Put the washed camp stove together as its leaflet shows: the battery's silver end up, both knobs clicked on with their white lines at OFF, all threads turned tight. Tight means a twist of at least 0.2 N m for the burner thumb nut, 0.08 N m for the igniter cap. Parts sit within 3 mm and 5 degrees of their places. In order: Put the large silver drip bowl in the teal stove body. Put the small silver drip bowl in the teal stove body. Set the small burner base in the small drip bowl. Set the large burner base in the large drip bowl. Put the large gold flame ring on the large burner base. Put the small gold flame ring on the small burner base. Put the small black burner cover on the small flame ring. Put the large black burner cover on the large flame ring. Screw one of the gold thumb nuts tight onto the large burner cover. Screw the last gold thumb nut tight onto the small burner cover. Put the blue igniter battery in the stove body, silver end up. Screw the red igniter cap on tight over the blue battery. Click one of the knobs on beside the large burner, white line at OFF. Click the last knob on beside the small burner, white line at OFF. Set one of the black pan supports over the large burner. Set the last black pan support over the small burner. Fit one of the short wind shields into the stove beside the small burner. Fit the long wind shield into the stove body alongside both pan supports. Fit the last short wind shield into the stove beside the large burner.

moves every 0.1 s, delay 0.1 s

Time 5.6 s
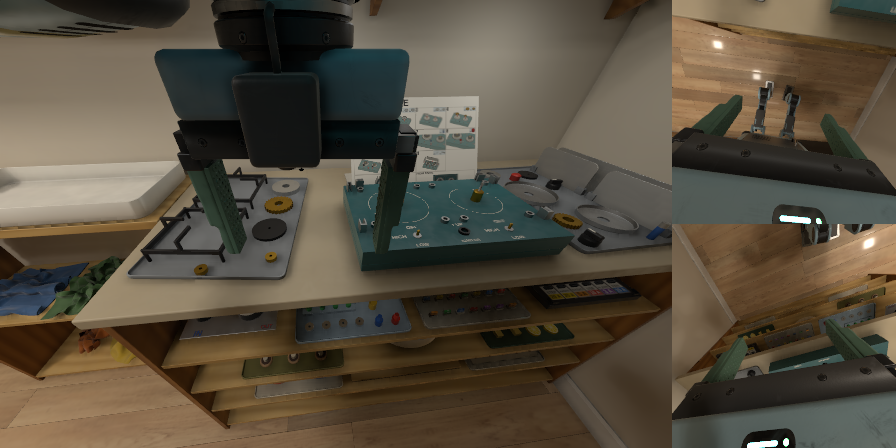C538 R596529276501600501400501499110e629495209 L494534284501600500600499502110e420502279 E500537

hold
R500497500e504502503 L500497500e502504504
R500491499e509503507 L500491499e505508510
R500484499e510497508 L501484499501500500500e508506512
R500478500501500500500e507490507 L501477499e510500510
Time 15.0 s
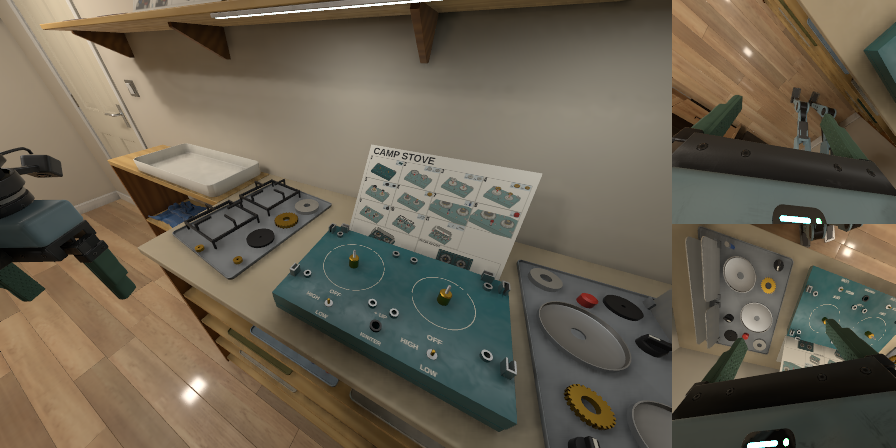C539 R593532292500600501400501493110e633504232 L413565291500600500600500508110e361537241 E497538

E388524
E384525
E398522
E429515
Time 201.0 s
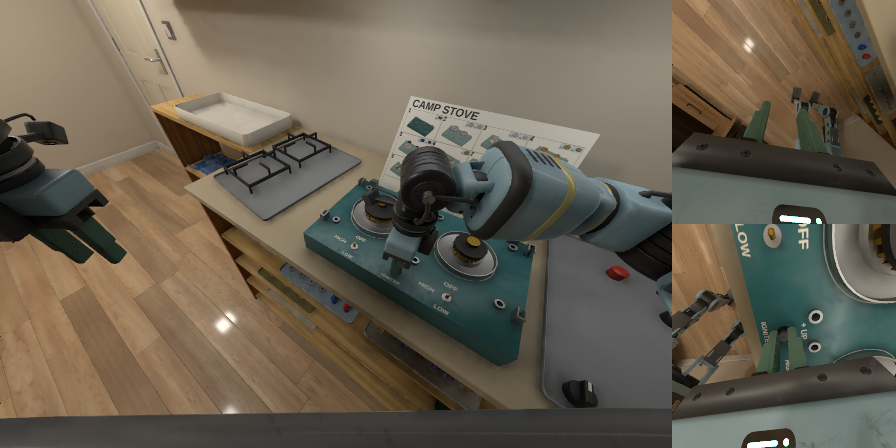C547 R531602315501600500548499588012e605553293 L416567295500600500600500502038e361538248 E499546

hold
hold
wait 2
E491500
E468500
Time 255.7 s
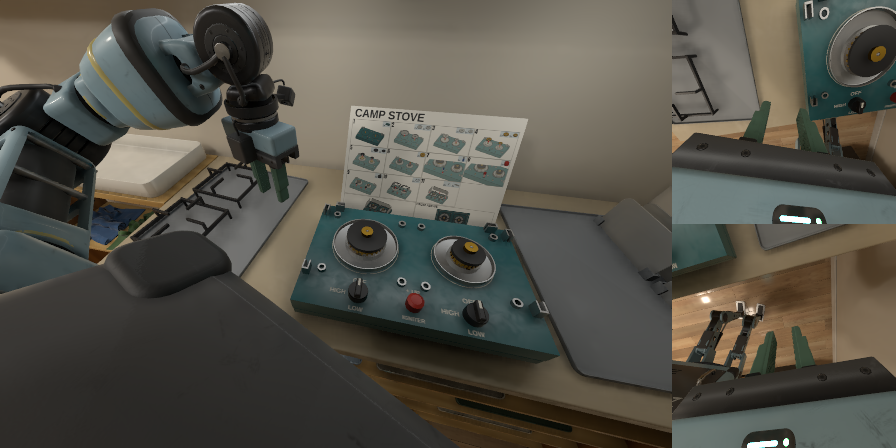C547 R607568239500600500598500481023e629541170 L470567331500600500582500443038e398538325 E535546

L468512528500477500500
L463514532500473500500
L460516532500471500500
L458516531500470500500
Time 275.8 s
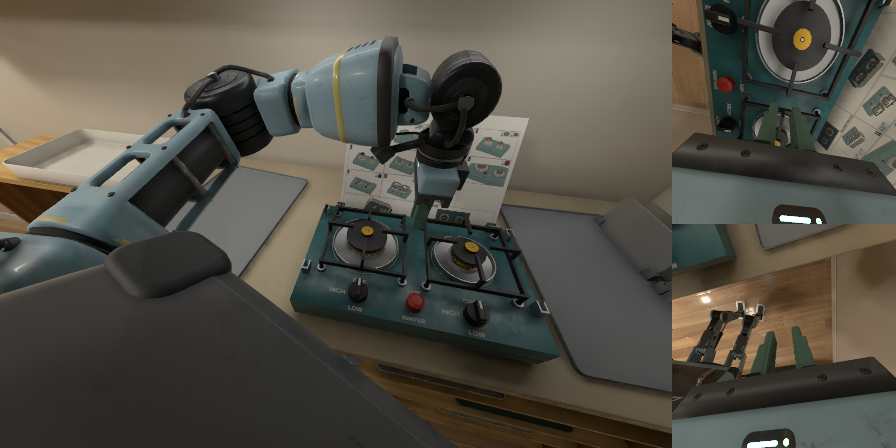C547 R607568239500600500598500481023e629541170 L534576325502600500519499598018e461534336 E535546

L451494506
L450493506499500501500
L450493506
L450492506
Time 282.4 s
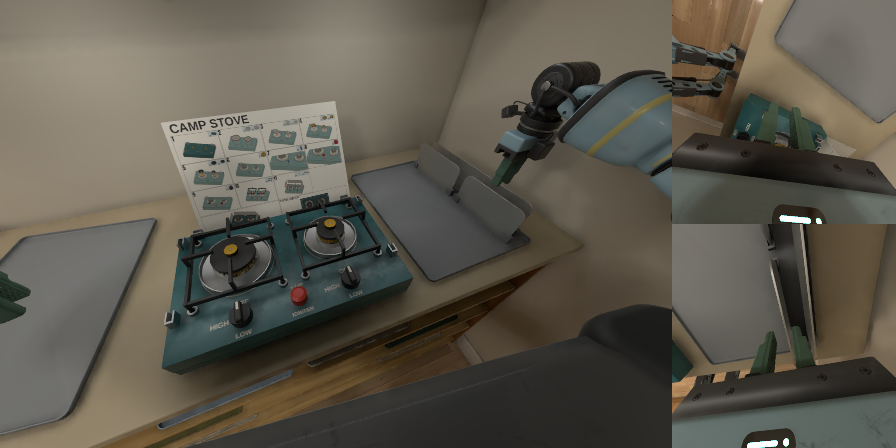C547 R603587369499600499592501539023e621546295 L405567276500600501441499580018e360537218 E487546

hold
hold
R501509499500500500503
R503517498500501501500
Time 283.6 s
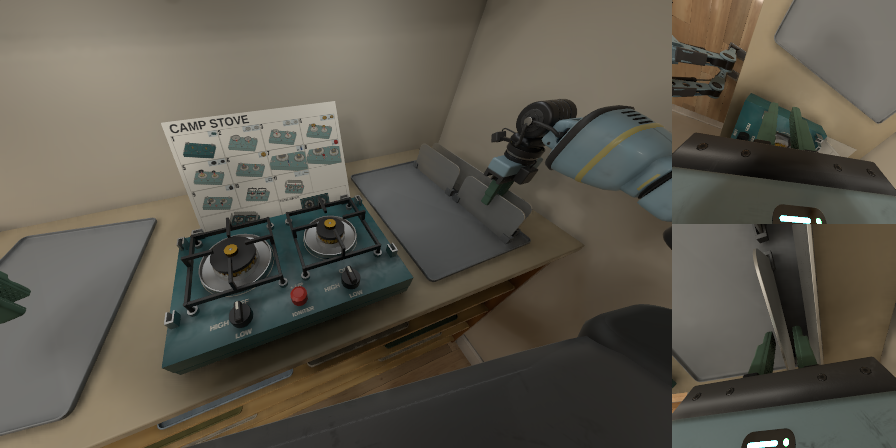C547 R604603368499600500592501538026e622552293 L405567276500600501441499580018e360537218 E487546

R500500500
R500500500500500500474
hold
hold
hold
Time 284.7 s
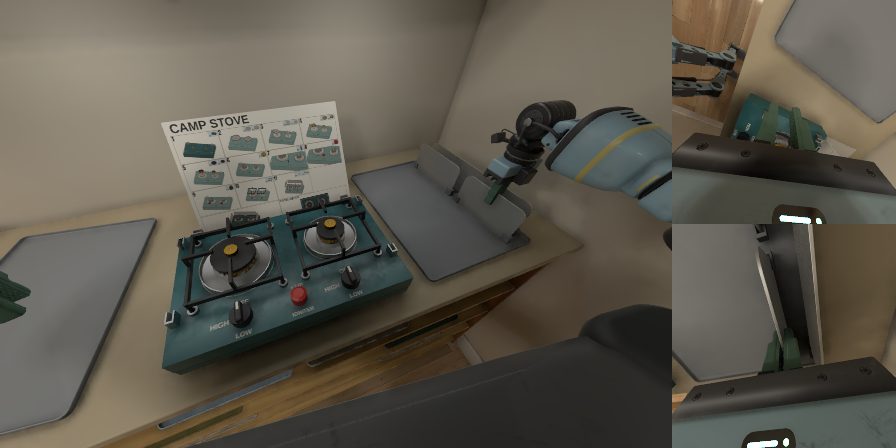C547 R604603368499600500592501538003e622552293 L405567276500600501441499580018e360537218 E487546

R498471500
R494465498
R479470494
R462481490
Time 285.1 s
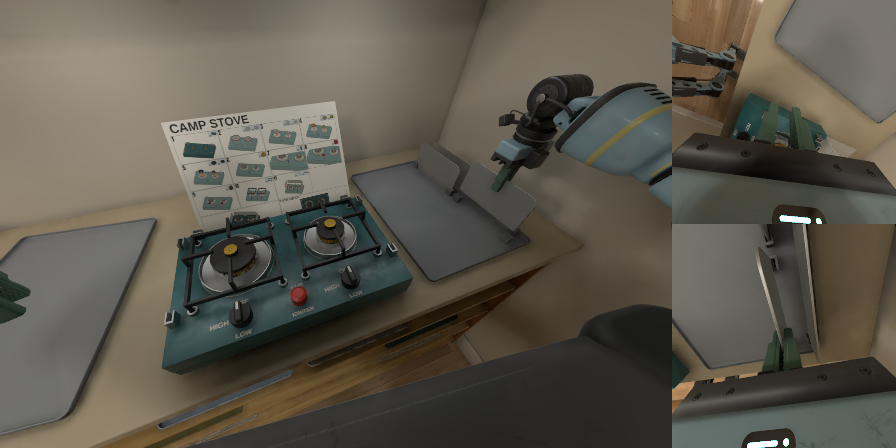C547 R602590368499600500593501538003e622548293 L405567276500600501441499580018e360537219 E487546

R452490488
R449493487
R449494487e490497509
R449493487499501500500e487496511
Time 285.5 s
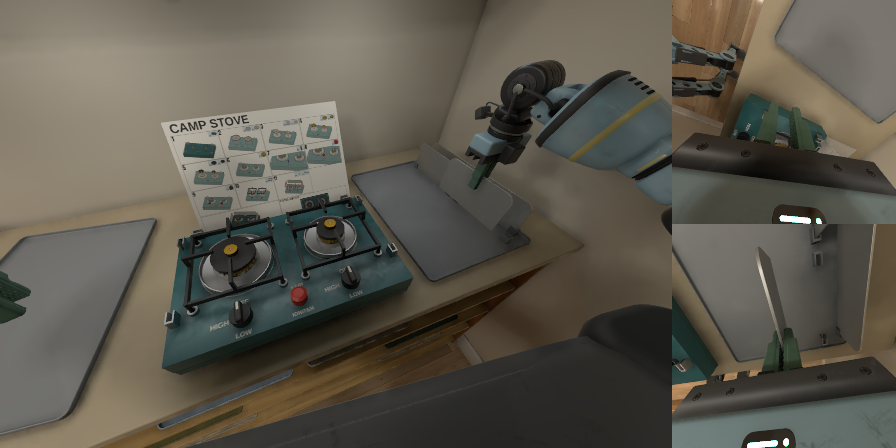C547 R582586362500600500593500538003e620548295 L405567276500600501441499580018e360537218 E487546

R449492486e484497513
R449493486e482497514
R449491487e479497515
R449492487
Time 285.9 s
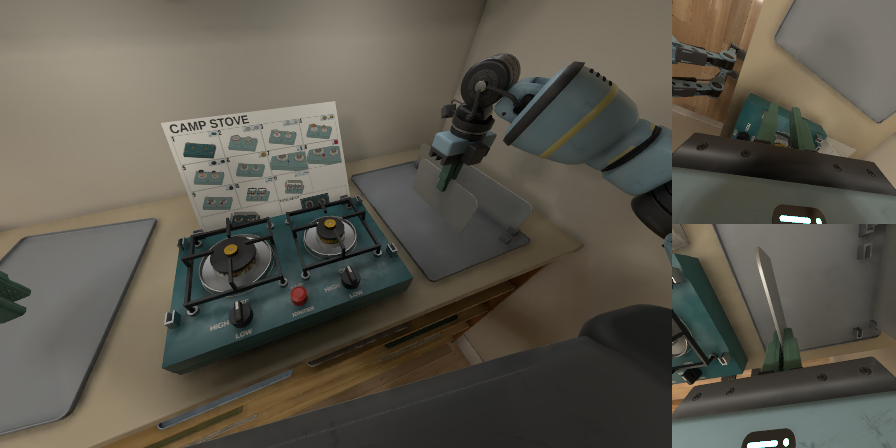C547 R559583356500600500593500537003e613546301 L405567276500600501441499580018e360537219 E487546

R449491487e474492516
R450492487e471486516
R450491487500500500500e469488515
R452492488500501500500e468492514
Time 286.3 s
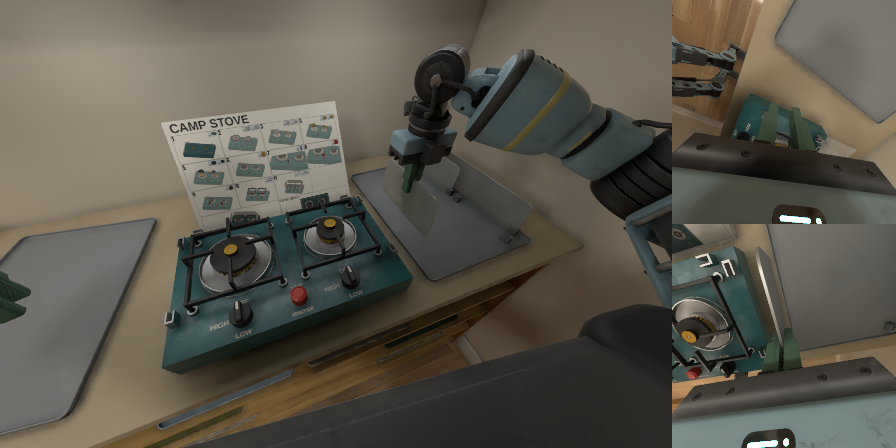C547 R537579350500600500593500537003e601543308 L405567276500600501441499580018e360537219 E487546

R462496490
R475497494
R488498497
R497500499
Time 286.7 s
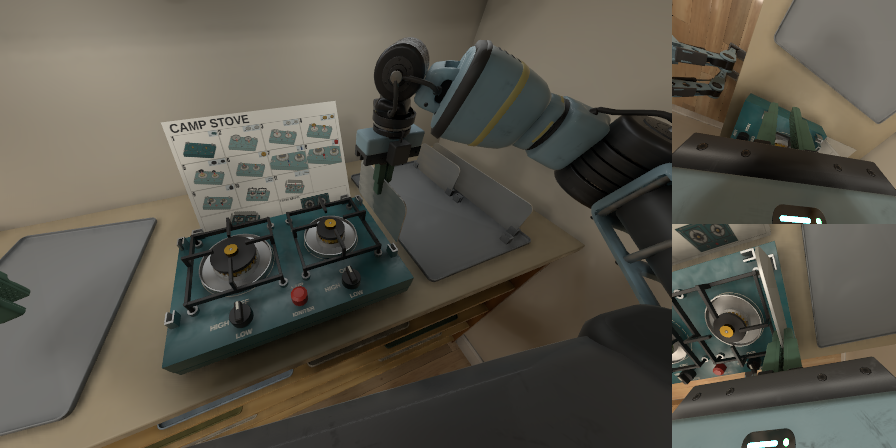C547 R522577346500600500593500536003e590540312 L405567276500600501441499580018e360537218 E487546

hold
hold
hold
R500507500
R501514501
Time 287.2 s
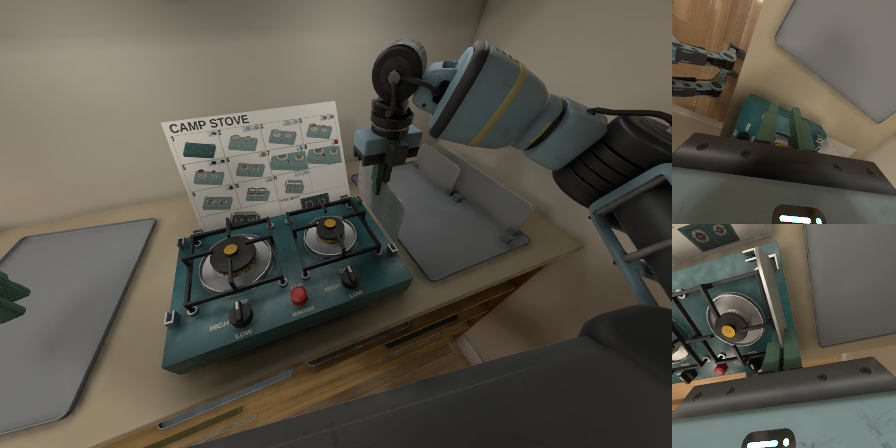C547 R522577346500600500593500536003e590540312 L405567276500600501441499580018e360537219 E487546

R501514501
R500511500
R500511500501500499500
R500512500
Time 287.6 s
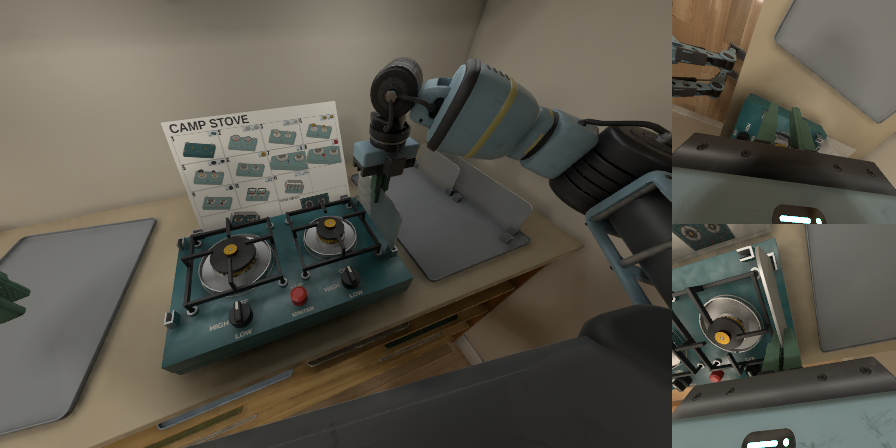C547 R522583346500600501593500536003e590543312 L405567276500600501441499580018e360537218 E487546

R500511499
R500509500
R500505500
hold
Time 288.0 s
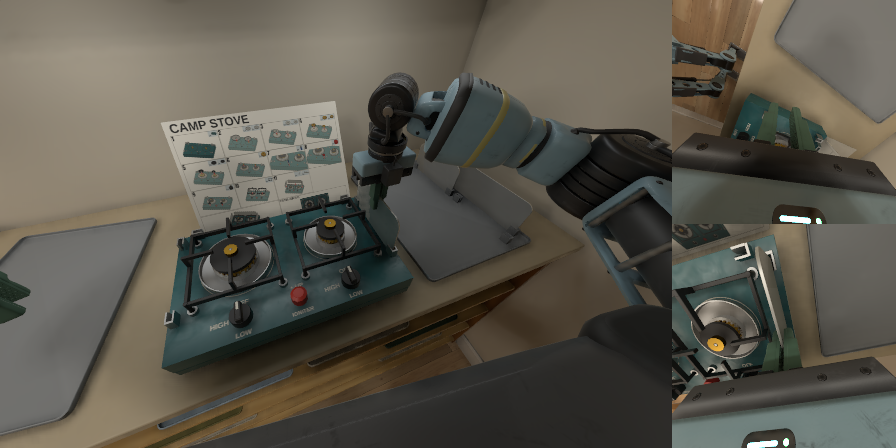C547 R522588346500600502593499536003e590545312 L405567276500600501441499580018e360537218 E487546

R500501500499500500500
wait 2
R500501500499500500510
R500501500499500500506
hold
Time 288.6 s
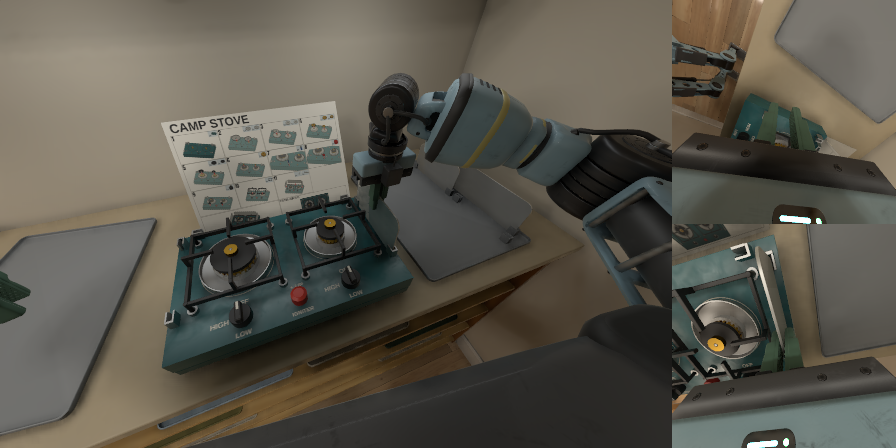C547 R522588346500600501593499536012e591546312 L405567276500600501441499580018e360537219 E487546

hold
hold
R500500500
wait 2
R500500500500500500523
hold
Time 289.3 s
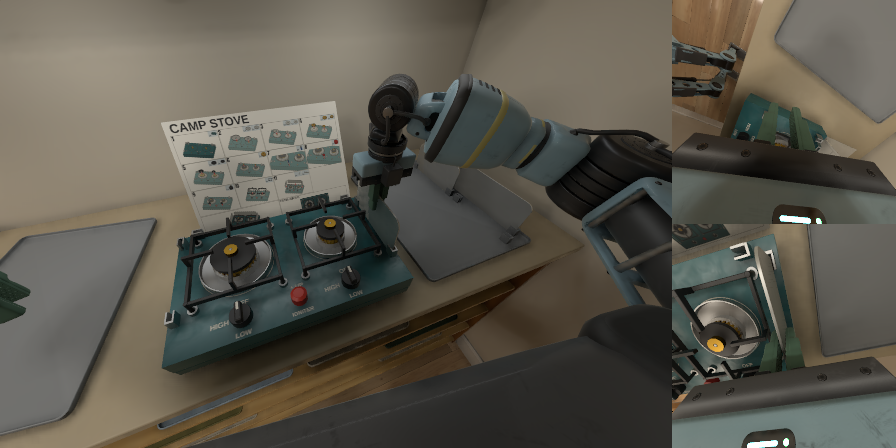C547 R522588346500600501593499536007e591546312 L405567276500600501441499580018e360537218 E487546

hold
hold
hold
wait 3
R500491500
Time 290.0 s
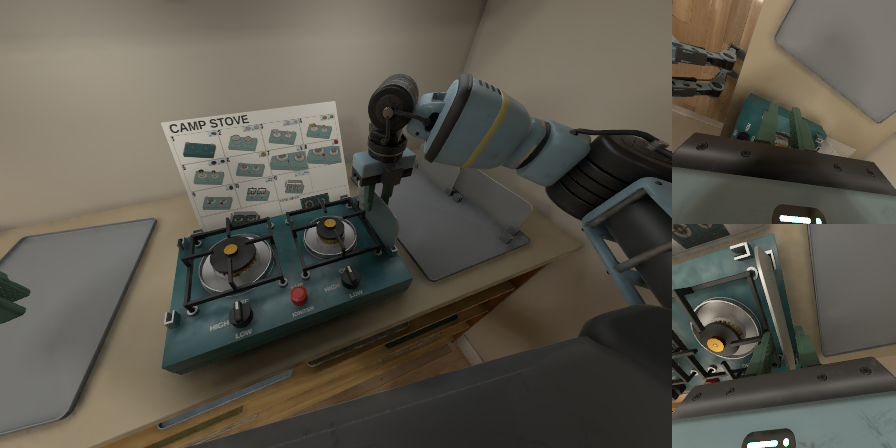C547 R522588346500600501593499536030e590546312 L405567276500600501441499580018e360537218 E487546

R500482500
R500474500
R500471499
R500475500e498481499
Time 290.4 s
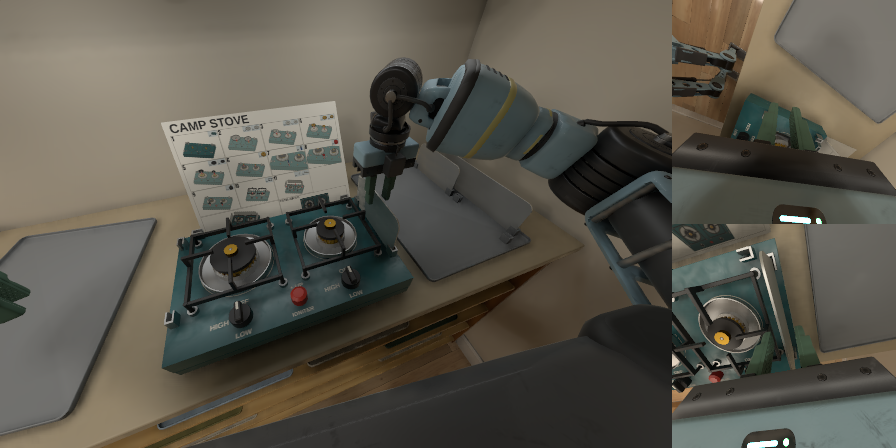C547 R522581346500600501593500536030e590543312 L405567276500600501441499580018e360537219 E487546

R500483500e500481498
R500491500e501488498
R500498500499500500500
hold
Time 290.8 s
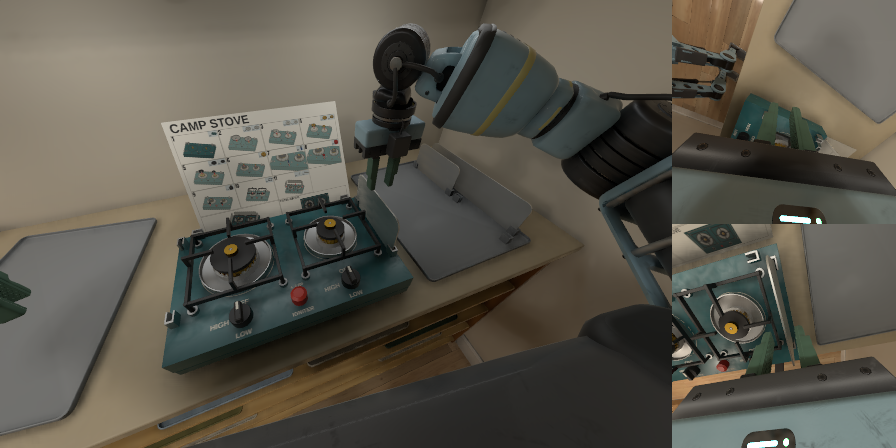C547 R522573346500600501593500536030e589536312 L405567276500600501441499580018e360537219 E487546

hold
hold
B500499506
B499496516
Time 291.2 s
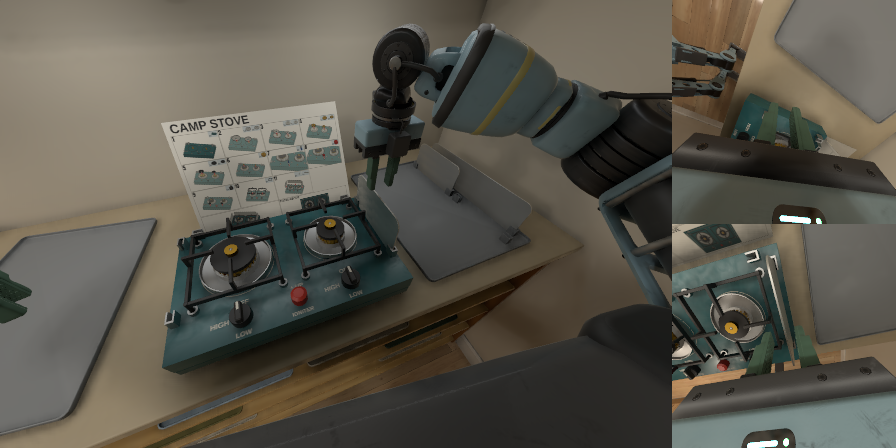C547 R522573346500600500593500536030e589536312 L405567276500600501441499580018e360537219 E487546

B498492528
B498489538
B497486549
B497484557
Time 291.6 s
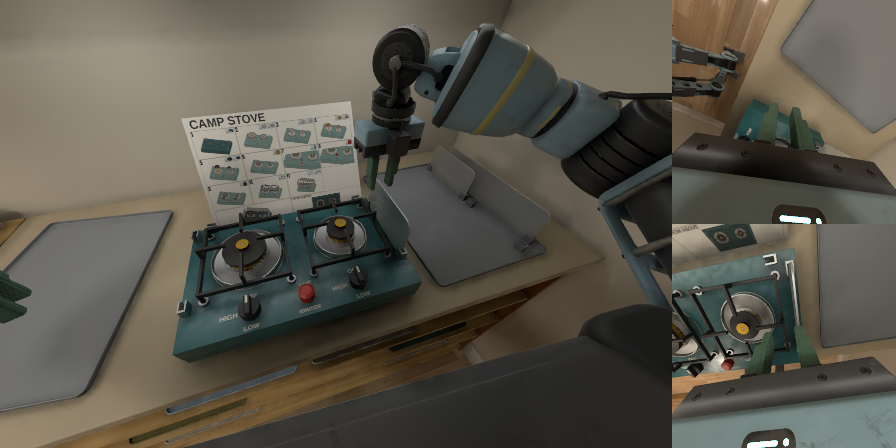C547 R522573346500600500593500536030e589536312 L405567276500600501441499580018e360537219 E487546

B497483564
B497481570
B497479575
B497479576
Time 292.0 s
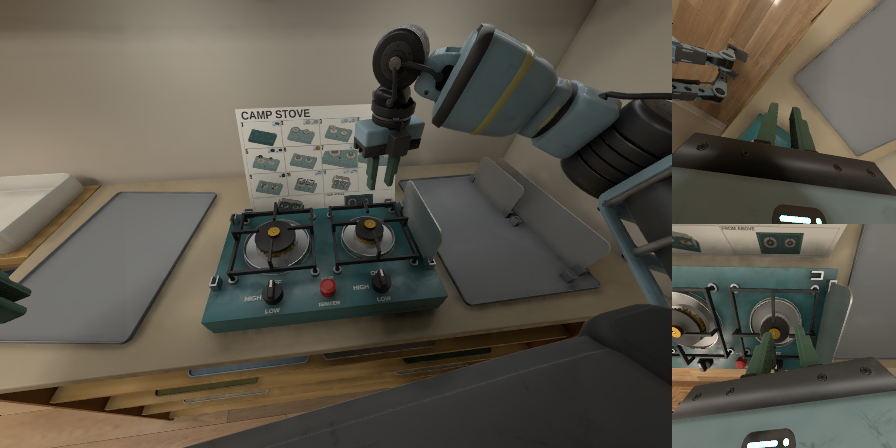C547 R522573346500600500593500536030e589536312 L405567276500600501441499580018e360537218 E487546

B496479577
B496479576
B497480573
B497482568
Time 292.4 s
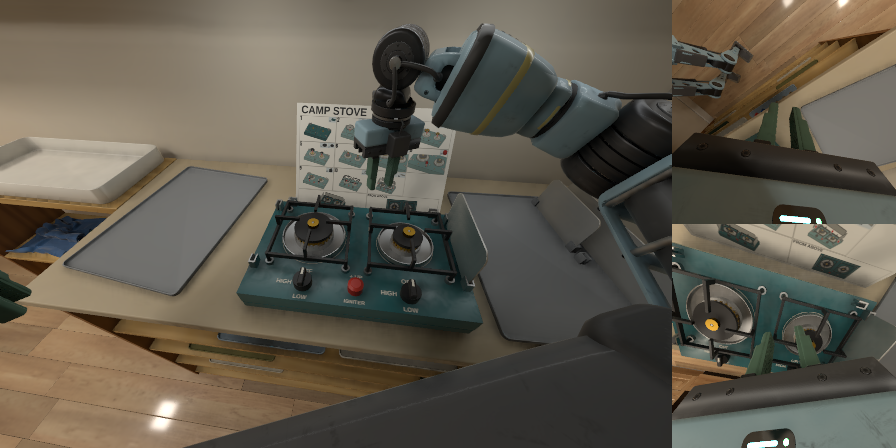C547 R522573346500600500593500536030e589536312 L405567276500600501441499580018e360537219 E487546

B497483562
B498485554
B498488545
B498491535
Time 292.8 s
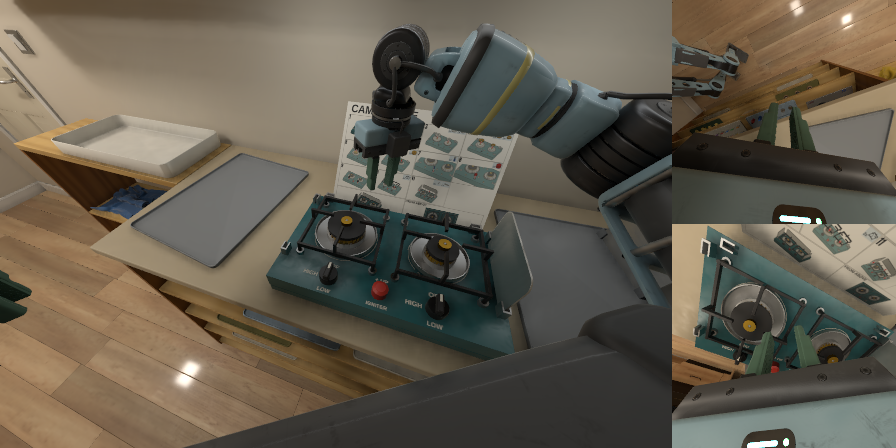C547 R522573346500600500593500536030e589536312 L405567277500600501441499580018e360537219 E487546

B498493524
B499496513
hold
hold
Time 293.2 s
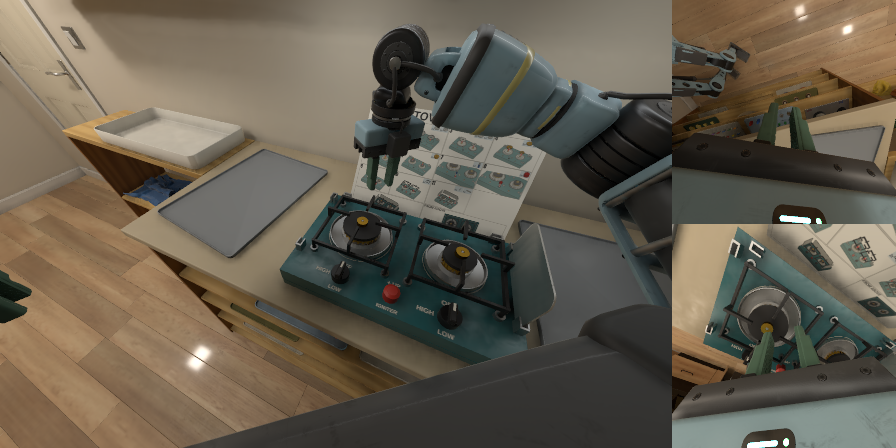C547 R522573346500600500593500536030e589536312 L405567277500600501441499580018e360537219 E487546

hold
hold
hold
E498500
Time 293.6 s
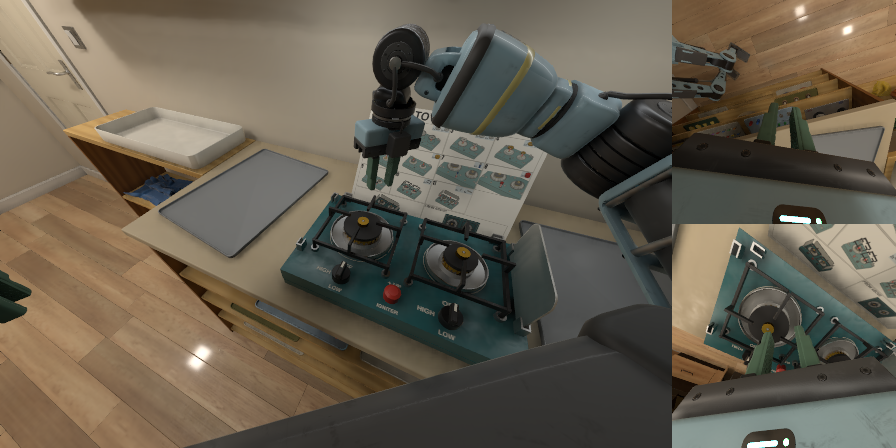C547 R522573346500600500593500536030e589536312 L405567276500600501441499580018e360537219 E487546

E482500
E453500
E419500
E393500
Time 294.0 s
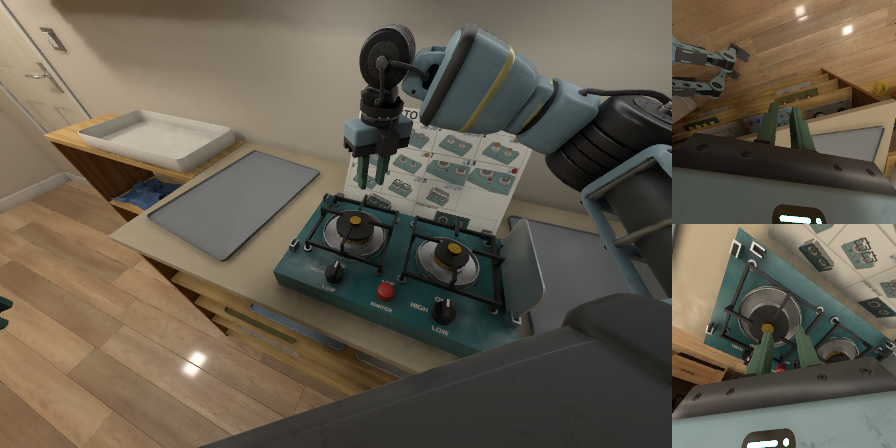C547 R513573348500600500591500542030e583536318 L401567270500600501435499576018e361537209 E483546

E383500
E391500
E416500
hold
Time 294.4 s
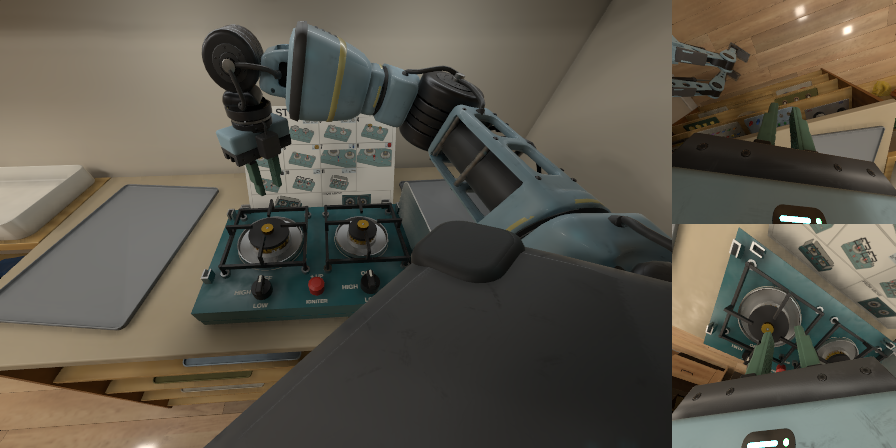C547 R458573340500600500561500579030e533536346 L394567220500600501407499538018e386537147 E456546

hold
hold
hold
hold
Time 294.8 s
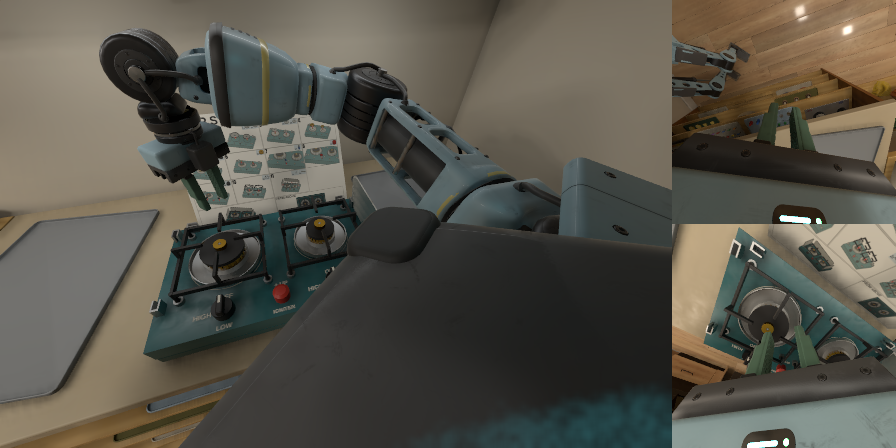C547 R440573332500600500547500588030e513536350 L397567202500600501402499522018e401537129 E447546

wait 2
R512500504500502500491
R526501509500503500500
R539501513500505500500
R546501516500506500500
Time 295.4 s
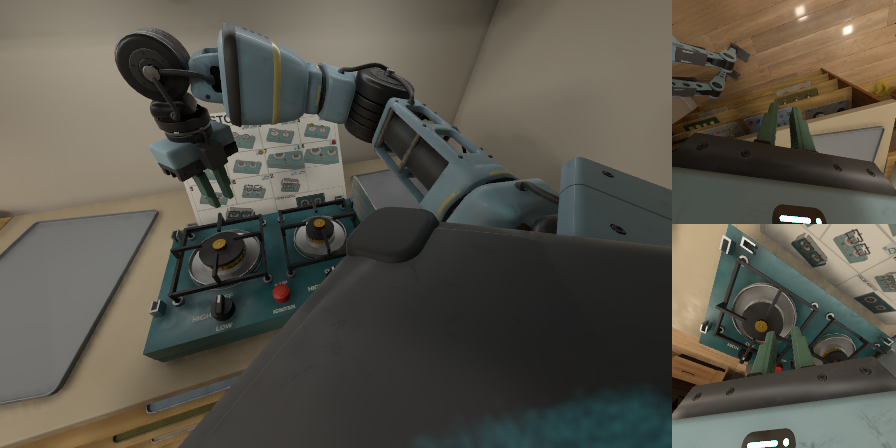C547 R445573334500600500549500587021e518537352 L397567202500600501402499522018e401537129 E446546

R549501517500507500500
R549501517500507500500
R549501517499506499500
R549501516499506499500
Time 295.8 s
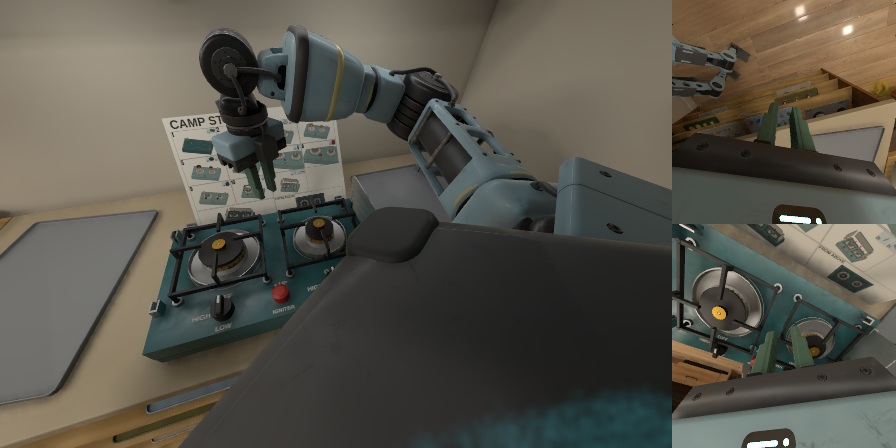C547 R466574341499600501558500582021e539539357 L397567202500600501402499522018e401537129 E446546

R549501517500507499500
R549501517500507500500
R549501517500506500500
R548501516500506499500
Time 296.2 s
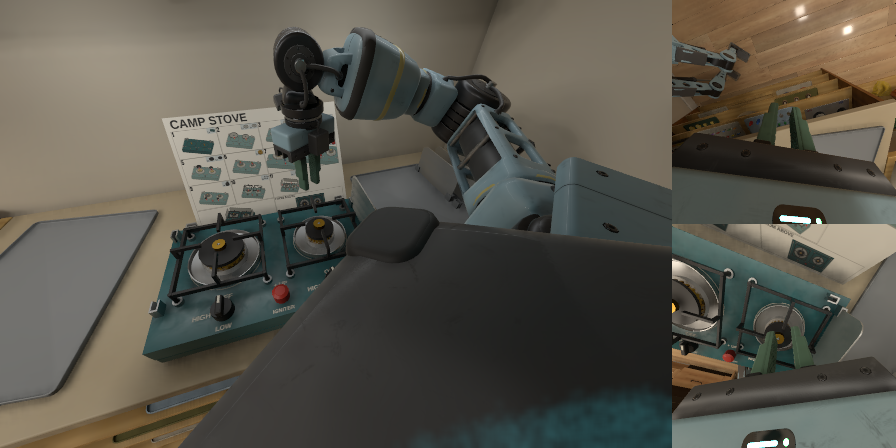C547 R487574349500600500566500575021e562541356 L397567202500600501402499522018e401537129 E446546

R548501517500507499500
R548501517500507500500
R549502517500506500500
R548503517500506500500
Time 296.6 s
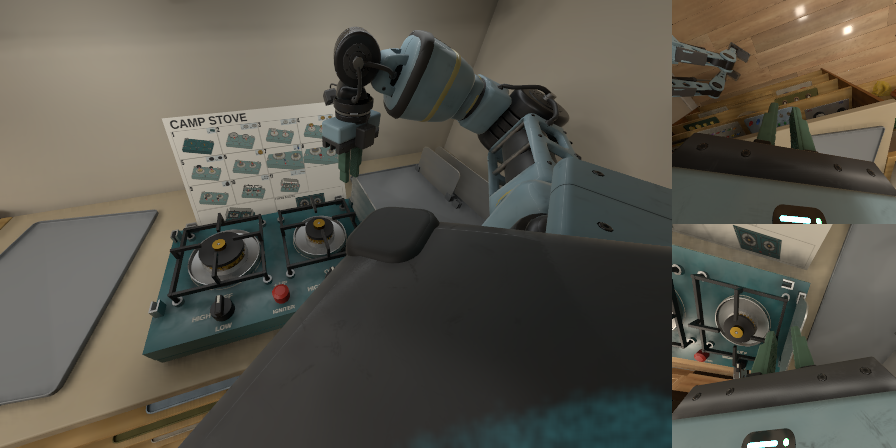C547 R509575357500600500573500568021e583544349 L397567202500600501402499522018e401537129 E446546

R547504517500506500500
R548505517500507500500e533507476
R548506517500507499500
R548507517500506500500
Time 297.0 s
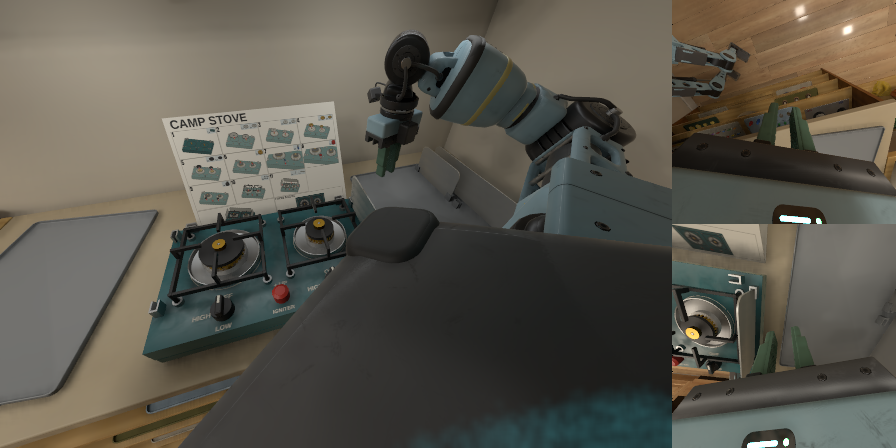C547 R530577365500600500579500561021e599546338 L397567202500600501402499522018e401537129 E446546

R548508517500506500500
R548508517501507500500e523493473
R548507517501507499500e520486474
R548506517500507499500e516484477
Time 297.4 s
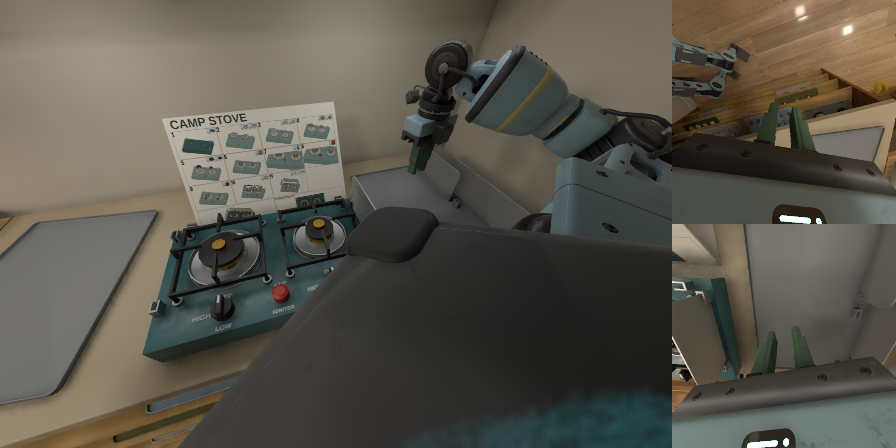C547 R552580372500600500585501553021e611546326 L397567202500600501402499522018e401537129 E446546

R548507518500507500500e512488481
R548507518501507500500e511494482
R548508517501506500500e507498488
R548507517501506500500e505500491
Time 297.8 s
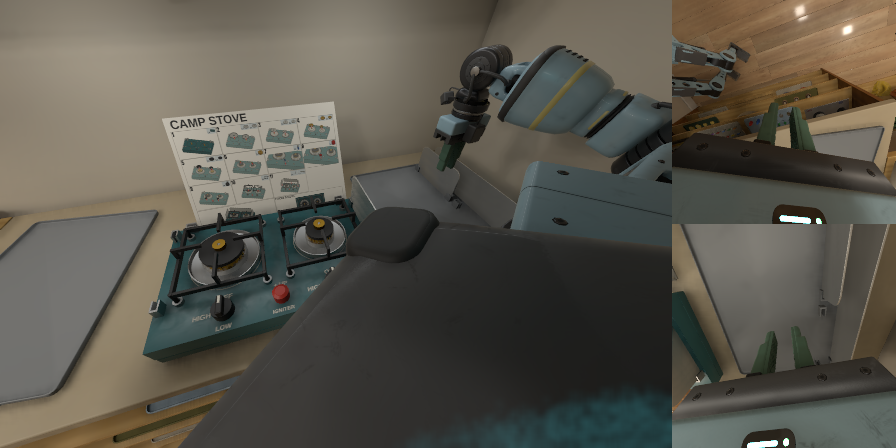C547 R573583380500600500590500544021e617541317 L397567202500600501402499522018e401537129 E446546

R547507517501506500500e503499495
R546507517500506499500e501500498
R537506513500505499500
R525504509501504500500
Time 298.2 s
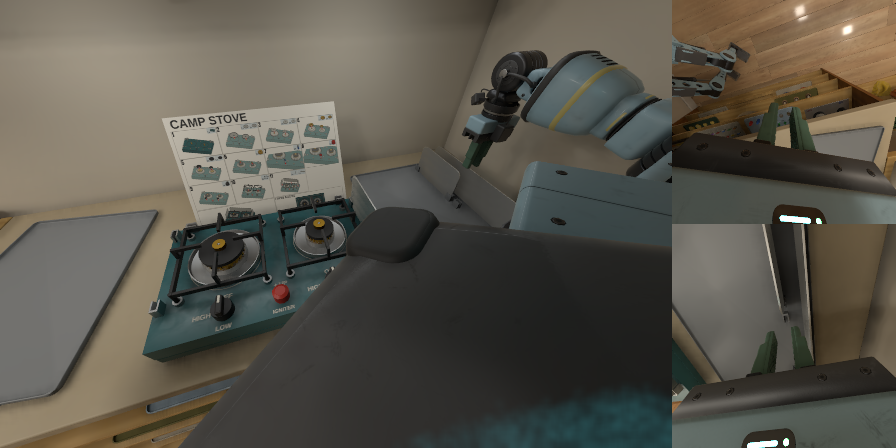C547 R594586388500600500594500535021e618541315 L397567202499600501402499522018e401537129 E446546

R512502505
R503500502
R500500500500500499500
hold
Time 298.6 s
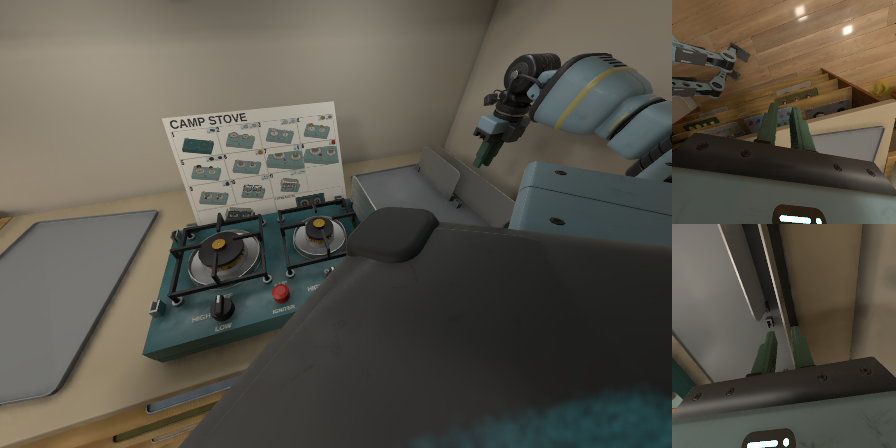C547 R601587390500600500595500532021e618541315 L397567202500600501402499522018e401537129 E446546

hold
hold
R501508499500500500504
R502517498500500501500
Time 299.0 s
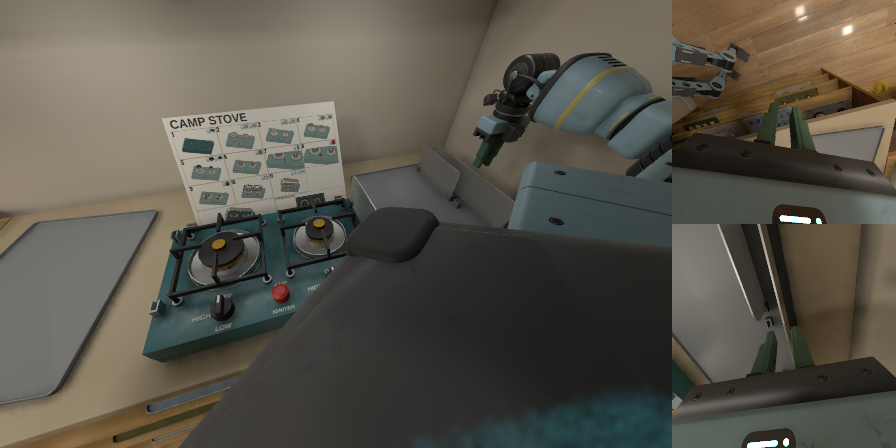C547 R601588390501600500595499532021e618541315 L397567202500600501402499522018e401537129 E446546

R501521498
R501521499
R500521500e501507499
R500520500
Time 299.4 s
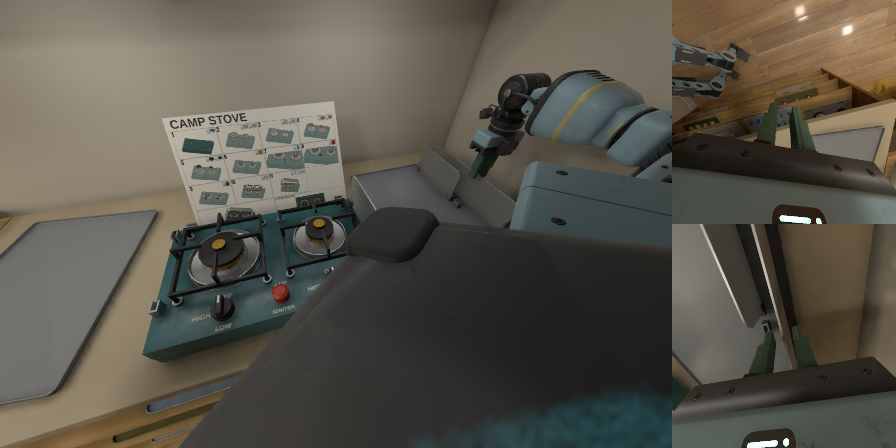C547 R602597390500600500595500532025e619542314 L397567202500600501402499522018e401537129 E446546

R499516500
R500512500
R500506500
hold
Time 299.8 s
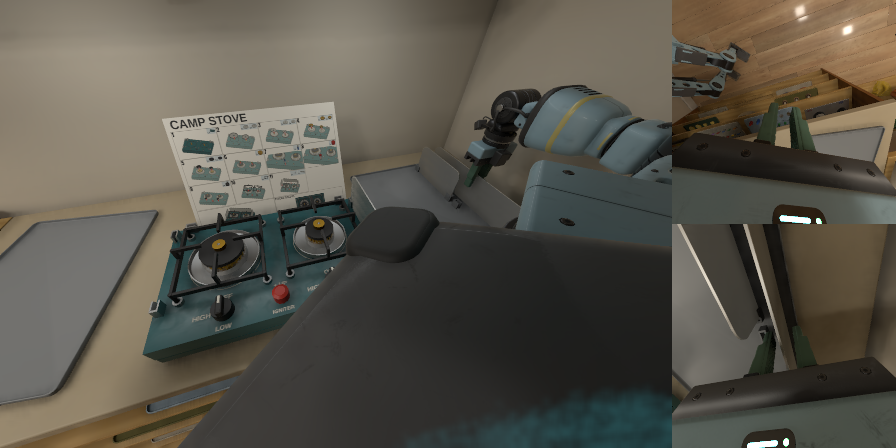C547 R602604390500600500595500532025e619544314 L397567202500600501402499522018e401537129 E446546

hold
R500500500500500500475
hold
hold
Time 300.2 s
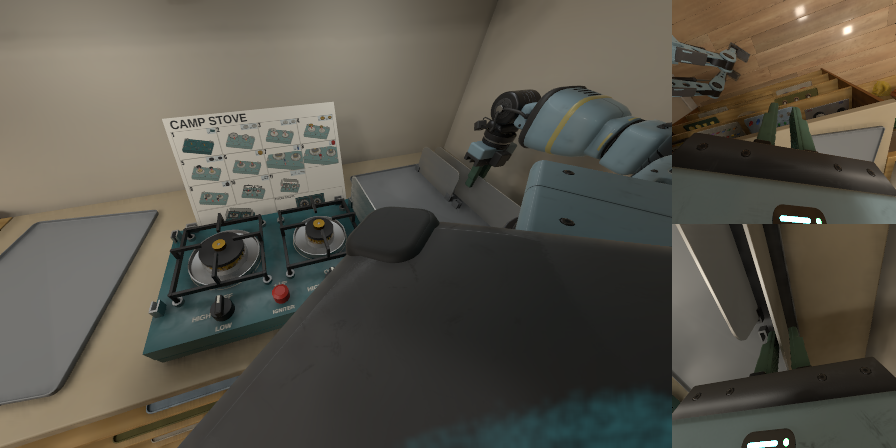C547 R602604390500600500595500532008e619544314 L397567202500600501402499522018e401537129 E446546

hold
hold
hold
R500492500
R500482500
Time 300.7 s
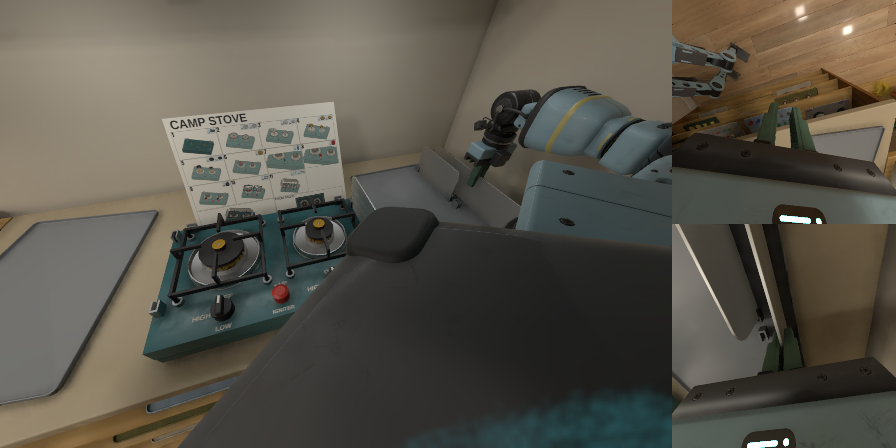C547 R602603390500600500595500532003e619544314 L397567202500600501402499522018e401537129 E446546

R500469500e500496499
R499459500e499495501
R498455499500499500500e498493503
R494457497500498500500
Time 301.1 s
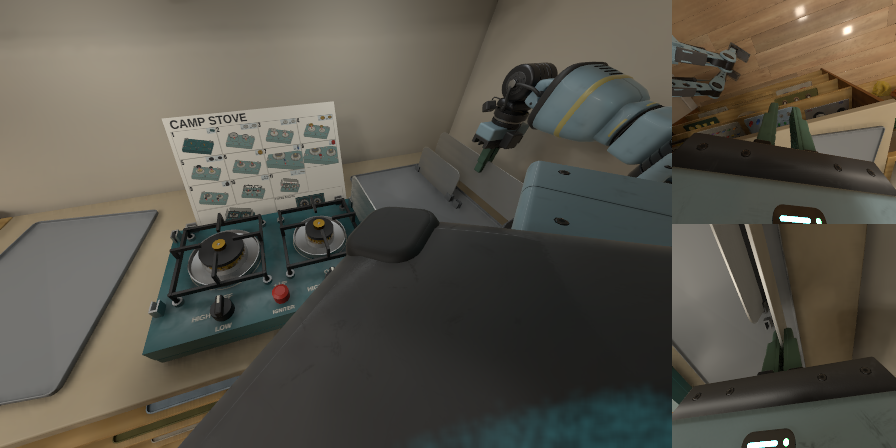C547 R601589390500600500595500532003e619542314 L397567202499600501402499522018e401537129 E446546

R483461493500495500500e498482500
R471466488500491500500e498474497
R460475484500487500500e497474497
R453483481500485500500e497481499
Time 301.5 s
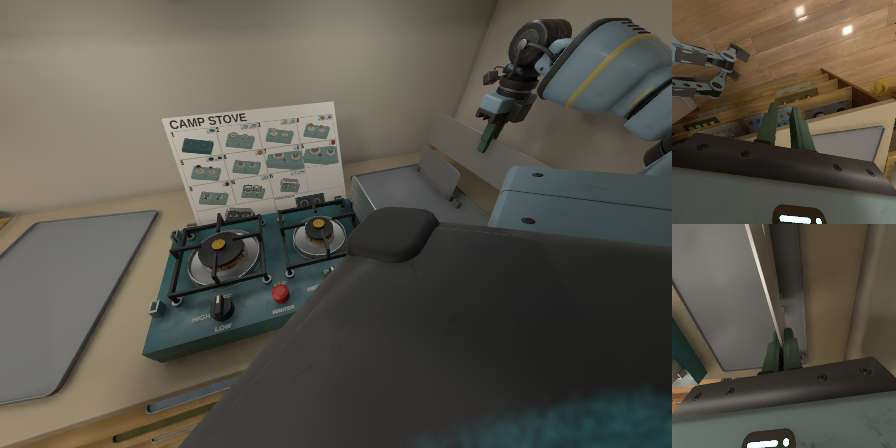C547 R592573386500600500591500542003e618534314 L397567202499600500402499522018e401537129 E446546

R451488480500485500500e496489503
R450489481500485500500e494488506
R449489482500484500500e491491511
R449489482500484501500e489497516
